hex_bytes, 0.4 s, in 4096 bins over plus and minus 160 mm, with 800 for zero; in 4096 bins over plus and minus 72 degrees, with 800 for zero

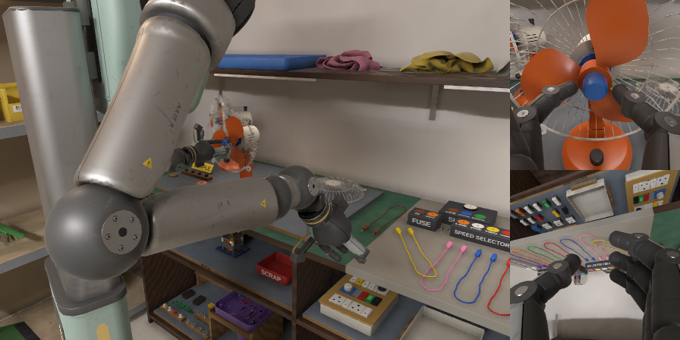R 189 422 720, 53 77 36, -56 0 83, 29, tips 0 -24 145, 23 23 147, 0 22 147, -23 23 147. L -122 351 1369, 63 -2 78, 77 10 -63, 36, tips 0 28 145, 23 -101 131, 0 -26 147, -23 -100 131. Base. Camera 1369, -1 31 95, 100 2 0

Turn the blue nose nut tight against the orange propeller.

800800800800800800C368008008008008008008008008008008008007FC8067FC8007FB722EFE80077C7FF8008008008008847F3800800800800800800
